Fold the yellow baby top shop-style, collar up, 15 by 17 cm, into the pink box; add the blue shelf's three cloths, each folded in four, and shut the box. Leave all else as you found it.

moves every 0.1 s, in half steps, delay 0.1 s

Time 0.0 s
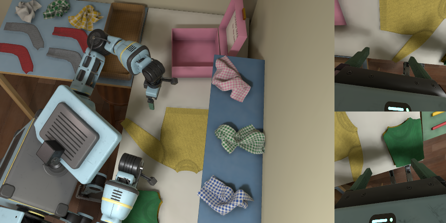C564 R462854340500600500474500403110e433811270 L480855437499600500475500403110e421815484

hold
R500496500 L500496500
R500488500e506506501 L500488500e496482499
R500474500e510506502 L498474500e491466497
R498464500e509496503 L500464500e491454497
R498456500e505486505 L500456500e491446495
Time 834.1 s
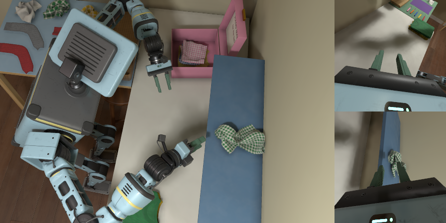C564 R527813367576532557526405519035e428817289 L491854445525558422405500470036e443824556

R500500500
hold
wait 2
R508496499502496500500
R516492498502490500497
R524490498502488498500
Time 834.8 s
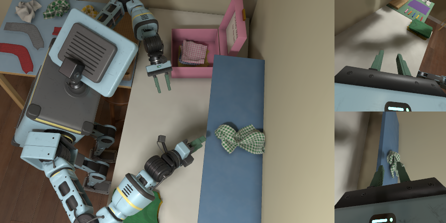C564 R528812367575531559524405519035e429818290 L491854444524558422405500470036e443824556

R528488498502488498500
R530486495502488500500
R532486495500488500500
R534486495500488498500
R534486495502488498497
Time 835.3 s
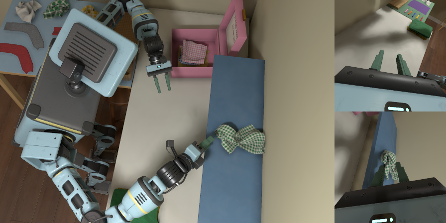C564 R535809366568530567521405520032e435820294 L491854444524558422405500470036e443824556

R532486495502488498500e530500526
R530488495502490500500
R526490498502490500500
R524496498502490498500
R521502505500494498500
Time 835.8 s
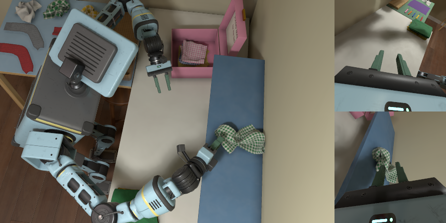C564 R544806365560528575518404521029e445821302 L491854444524558422405500470036e443824556

R520506513500498500500
R520508523
R520512527
R516512528
R513510520
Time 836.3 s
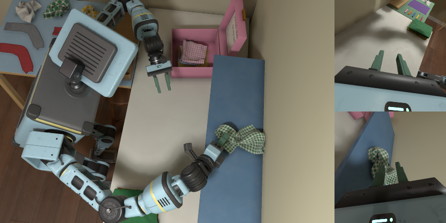C564 R549808370559528576517404522029e449822308 L491854444524558422405500470036e443824556

R508504511
hold
hold
hold
R502502500
R504506499
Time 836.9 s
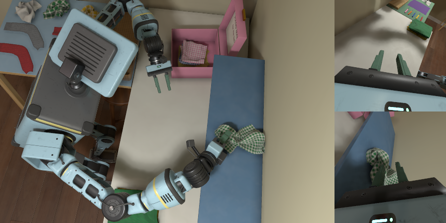C564 R551809371559528576517404522029e450822309 L491854444524558422405500470036e443824556

R506508499
R506506499
R506504501
R509502505
R509500509
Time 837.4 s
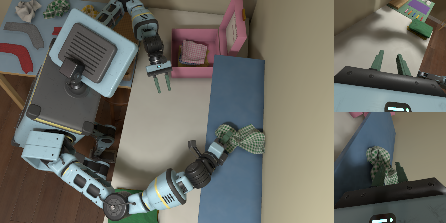C564 R553810372559528576517404522029e452823310 L491854444524558422405500470036e443824556

R510500513
R510500515
R510500515
R508500511
R505500509e503492506
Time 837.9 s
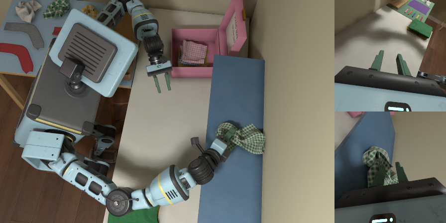C564 R555810375559528576517404522029e454823314 L491854444524558422405500470036e443824556

R503500506
hold
hold
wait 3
R500496502
R501492504
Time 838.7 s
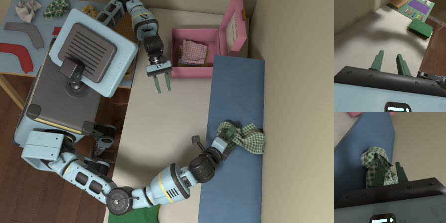C564 R556810376559528576517404522029e454821314 L491854444524558422405500470036e443824556

R499492506
R499494506500500500497
R501496508
R503498510500500500496
R506500513
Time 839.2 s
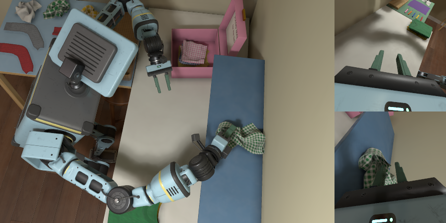C564 R556809378559528576517404522025e455821315 L491854444524558422405500470036e443824556

R508502515
R508502513
R505502509
hold
hold
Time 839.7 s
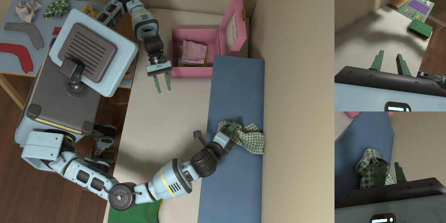C564 R557809381559528576517404522025e456821318 L491854444524558422405500470036e443824556

hold
R500494500496498503500
R496490499491494505500
R493484497489494508500
R493484495489494508500
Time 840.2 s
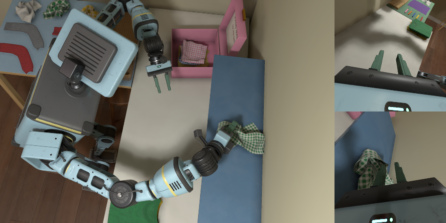C564 R557808381556532576519405526025e457818319 L491854444524558422405500470036e443824556

R493484497491494507500
R492490499489494508503
R490496500487494508500
R490498502485494508500
R490500502483496511500
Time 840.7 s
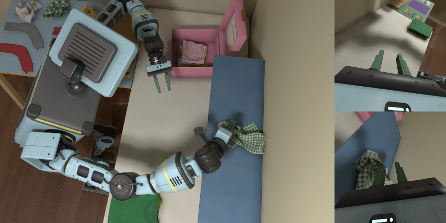C564 R555805380548546575525411538028e458810326 L491854444524558422405500470036e443824556

R488500504483496511500
R486502504483496509500
R485502506483496509503
R485502506485496510500
R487502506485494510500
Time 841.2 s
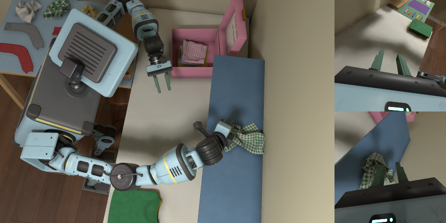C564 R551805381542559569530419551031e459805331 L491854444524558422405500470036e443824556

R488504504483494509500
R488502504483496509500
R490504502483496511500
R492504501485496508500
R494502503491498505500
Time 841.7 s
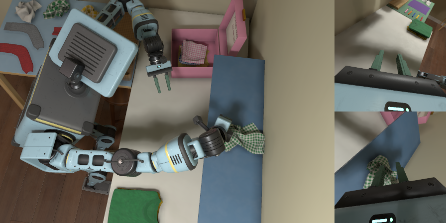C564 R548806382532573560534432564031e460797345 L491854444524558422405500470036e443824556

hold
hold
hold
R504502499501492492500
R506502499504486483500
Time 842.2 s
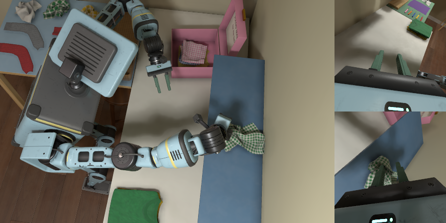C564 R548806382532574559534433566031e460797347 L491854444524558422405500470036e443824556

R508502497505486479500
R507502495505486479497
R508504497505484479500
R510504498505484479500e499512480
R510504498505484479500
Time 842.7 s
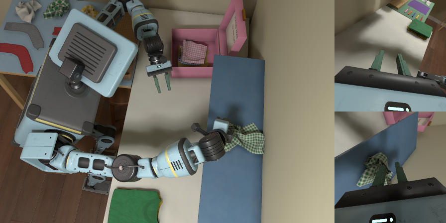C564 R550807381535565567511426566028e460802338 L491854444524558422405500470036e443824556

R508504497503486479500
R508506497503486481500
R508504499505486481497
R507506503504490487500
R505508505
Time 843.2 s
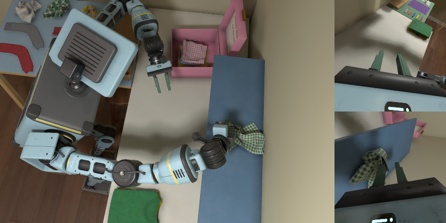C564 R552808381537556574488424564025e461806334 L491854444524558422405500470036e443824556

R506510511
R506510515
R506508515
R506508515
R506508513
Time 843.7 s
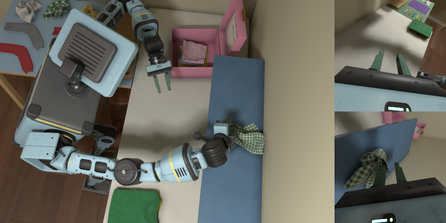C564 R554811385537556574487424563025e462807337 L491854444524558422405500470036e443824556

R503506510
R501502506
R500500502
hold
hold
R499490496503506506504
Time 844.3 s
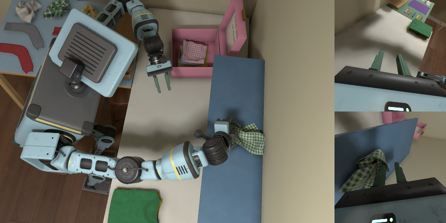C564 R554811386537556574487424563025e462808338 L491854444524558422405500470036e443824556

R497482492503514510507
R495476491506516511500
R493474491506516511500
R495476493506516511500
R495480495506516511503
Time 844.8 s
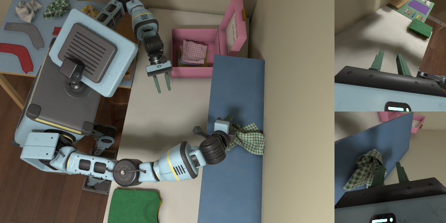C564 R553807384541556572500421561032e461806335 L491854444524558422405500470036e443824556

R495486497508520515500
R494490499511524519500
R494494499511526519500e488490474
R496492499511526519503
R496492501511526519500
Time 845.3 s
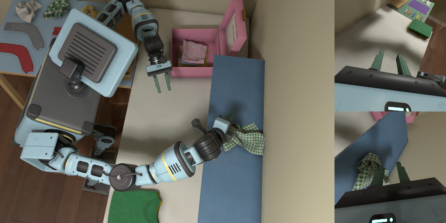C564 R552803383547556568526418550038e458803328 L491854444524558422405500470036e443824556

R496494501511526521500
R494496501509526521500
R494496499509528519500
R494496499511528519500
R494496499511526519503
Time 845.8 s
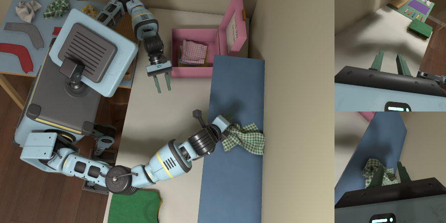C564 R550801383553559560551421532038e455800325 L491854444524558422405500470036e443824556

R496498501511526519500
R494496501511526521500
R494498501509526521500e492480503
R494498501509526519503
R494498503511526519500
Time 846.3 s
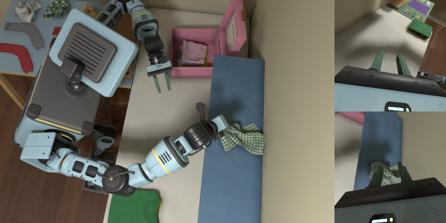C564 R549801384556563553570430510044e453796325 L491854444524558422405500470036e443823556

R494502501511528521500
R494500501511526521500
R494500501511526519500
R494502501509526519500e496480511
R494500501509526519503
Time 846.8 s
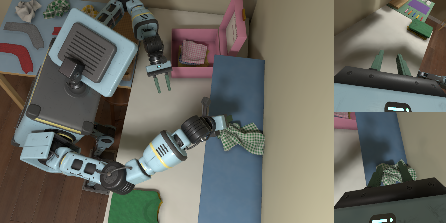C564 R547801384557568546581444484044e452792327 L491854444524558422405500470036e443823556

R496500501512528514500
R498500500513530508500
R498500500515530506500
R498502502515530506500
R498502502515530506500
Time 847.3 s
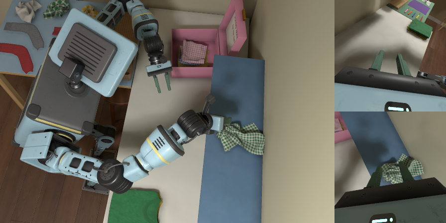C564 R547801384561569538578456456047e450789326 L491854444524558422405500470036e443823556

R496502503513528506500e488482498
R496504503513528506500
R497504505515530506500
R498506502515530506500
R498504502515530506500
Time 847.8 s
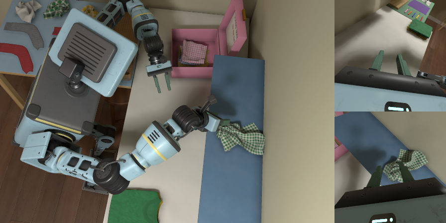C564 R546802385567568530564467431047e448785326 L491854444524558422405500470036e443823556

R498504502513530506500
R498504502513530504500
R498506502515530504500
R498504502515530506500e501498508
R498506500515530506500
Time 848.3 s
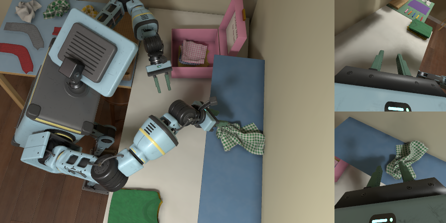C564 R545803385571568520543480412047e447783329 L491854444524558422405500470036e443823556

R498506500513530506500
R496504503513528506500e506500513
R498504500515528506500
R500504498515530506500
R498502498513528506500
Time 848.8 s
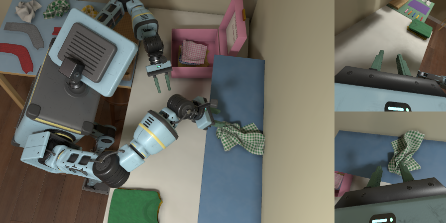C564 R545804385571570509518495402047e449782332 L491854444524558422405500470036e443823556

R496502503509518503500
R500500500
hold
hold
R506512501
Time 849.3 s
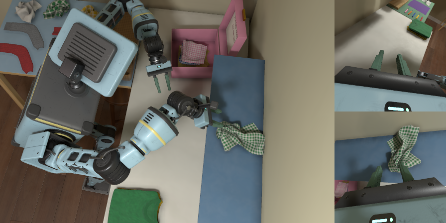C564 R545804385571570505507500400047e449782333 L491854444524558422405500470036e443823556

R512522502500500502503
R516528502
R516528502
R514530502
R512530500
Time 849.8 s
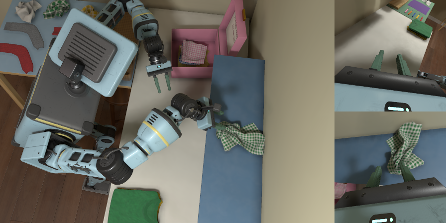C564 R548811386570571505507500400050e452785334 L491854444524558422405500470036e443823556

R512528500
R512528500
R510524500
R508518499
R504510499
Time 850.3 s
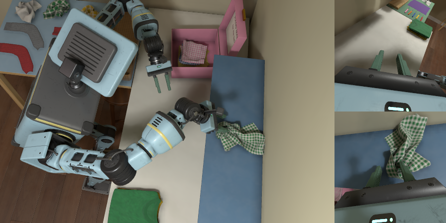C564 R551818386570571505507500400050e454789334 L491854444524558422405500470036e443823556

hold
hold
R500498500500500500490
R502498498500500500480
R501500496
R501500494500500500490
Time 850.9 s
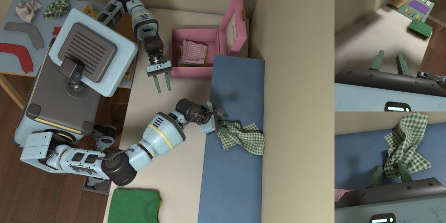C564 R552818385570571505507500400030e454789334 L491854444524558422405500470036e443823556

R499500494500500500490
R499498494500500500490
R501498494500500500490
hold
hold
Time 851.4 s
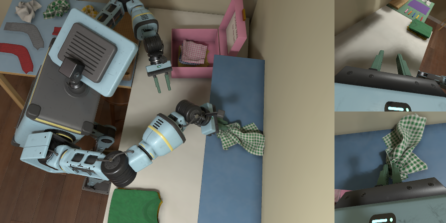C564 R552818384570571505507500400011e453789333 L491854444524558422405500470036e443823556

R500502500500500500495
R500500498500500500495
hold
hold
hold
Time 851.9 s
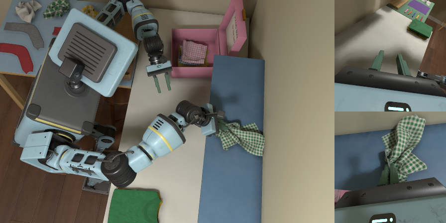C564 R552818383570571505507500400003e453789333 L491854444524558422405500470036e443823556

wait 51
R496484501
R490468502
R484454504
R483452505
R481454505
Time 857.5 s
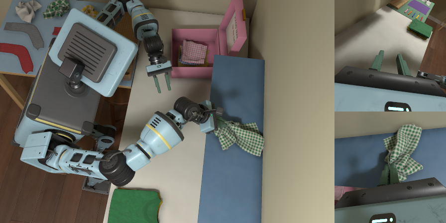C564 R549809384570571505507500400003e452786334 L491854444524558422405500470036e443823556

R478464503e484476500
R472474504498500502500
R465480507499502506500
R455486509499502508500
R447490510499502508500e494498485
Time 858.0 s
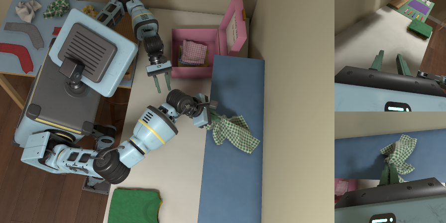C564 R540803386568573504506500400003e448781333 L491854444524558422405500470036e443824556

R443490509499502508500e499510480
R441494509500502510500e498508484
R443496511500502510500e498506488
R445496512499504508500e498506490
R449502510500504510500
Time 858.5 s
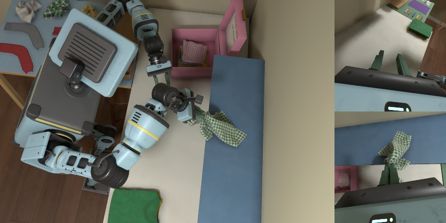C564 R525801389562578502504500400003e447782329 L491854444524558422405500470036e443824556

R451508510500504512500
R451510510500506512500
R451514510500506512500
R455518507500506512500
R458522506500506512500
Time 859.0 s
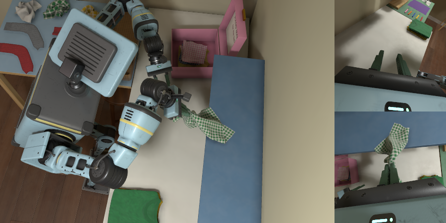C564 R512804391553585499499500400003e446781328 L491854444524558422405500470036e443824556

R463524508500506512500
R469526507500506512500
R473532508502508510500e500500500
R479538507502510510500e502502502
R483540505502512510500e507506503
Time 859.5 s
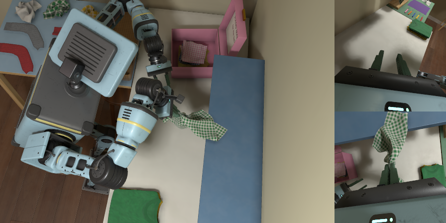C564 R503812393545589497492500400003e446782328 L491854444524558422405500470036e443824556

R486538504502510510500
R492522503501506506500
R498508500
hold
R500500500
